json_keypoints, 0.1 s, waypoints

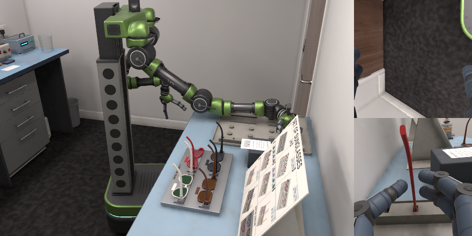R 732 -606 972, -23 -97 -5, -97 23 1, 14, tips 0 -16 145, 12 15 146, -12 15 146. L 234 192 697, 51 -16 -84, -82 20 -53, 126, tips 0 75 145, 12 -74 147, -12 -74 147. Base. Camera 278 -1817 1652, -1 90 -44, 100 1 -2
{"right": {"points": [759.6, -489.3, 977.6, 748.7, -609.9, 971.9, 715.8, -602.2, 972.1], "thumb": [0.0, -15.7, 145.5], "index": [11.5, 15.3, 146.4], "middle": [-11.5, 15.0, 146.3]}, "left": {"points": [173.2, 211.9, 798.4, 174.3, 206.7, 658.0, 294.4, 177.7, 736.1], "thumb": [0.0, 75.2, 145.4], "index": [11.5, -74.1, 146.5], "middle": [-11.5, -74.1, 146.5]}, "base": [0.0, 0.0, 0.000]}

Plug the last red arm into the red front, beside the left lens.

{"right": {"points": [759.7, -489.0, 977.3, 744.6, -608.6, 971.6, 720.1, -602.8, 971.8], "thumb": [0.0, -10.7, 145.5], "index": [11.5, 10.3, 146.4], "middle": [-11.5, 11.0, 146.3]}, "left": {"points": [172.8, 210.8, 798.9, 173.7, 206.4, 658.5, 294.0, 177.3, 736.1]}, "base": [-0.1, -0.1, 0.000]}
